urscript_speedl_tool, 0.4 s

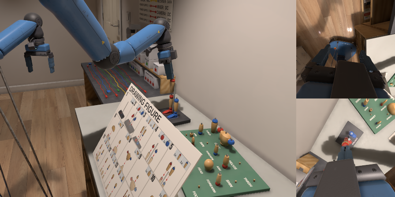R 113 339 1013, 24 97 -9, -35 0 -94, 4. L -506 345 1070, 0 100 0, 100 0 -1, 94. Base. Camera 1325, 1 41 91, 100 -3 0

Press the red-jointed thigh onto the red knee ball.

speedl(in_tool([0.000, -0.002, 0.009, 0.00, 0.00, 0.00]), a=5) # right
rq_move(255) # right
speedl(in_tool([0.000, 0.000, 0.000, 0.00, 0.00, 0.00]), a=5) # left
rq_move(0) # left
set_base([0.000, 0.000, 0.000])
